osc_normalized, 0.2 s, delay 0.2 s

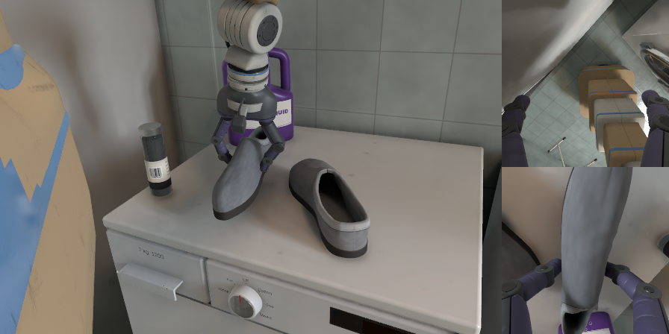R 467 -412 74, 24 2 -97, 48 87 14, 37, tips 0 -33 146, 0 21 146. L 441 173 216, 0 0 -100, 0 -100 0, 126, tips 0 75 146, 0 -74 147. Camera -128 -239 362, 86 -26 -43, -32 -95 -6

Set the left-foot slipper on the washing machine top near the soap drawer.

[0.000, 0.006, -0.044, 0.000, 0.000, 0.000, 0.67, 0.000, 0.000, 0.000, 0.000, 0.000, 0.000, 0.000, 0.000, 0.000, 0.000, 0.000, 0.000, -1.00, 0.000, 0.000, 0.000, 0.000, 0.000, 0.000]
